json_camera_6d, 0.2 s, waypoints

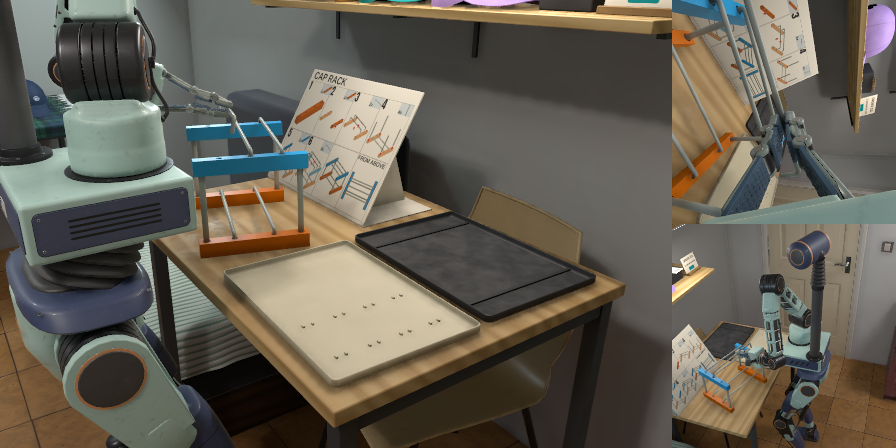R -225 -229 1196, 93 21 29, 29 -93 -24, 6. Base. Camera 498, 0 -93 -37
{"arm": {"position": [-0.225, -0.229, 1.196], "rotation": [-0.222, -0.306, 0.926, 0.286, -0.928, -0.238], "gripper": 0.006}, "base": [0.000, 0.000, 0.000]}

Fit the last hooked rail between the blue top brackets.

{"arm": {"position": [-0.249, -0.202, 1.184], "rotation": [-0.216, -0.346, 0.913, 0.142, -0.936, -0.321], "gripper": 0.000}, "base": [0.000, 0.000, 0.000]}
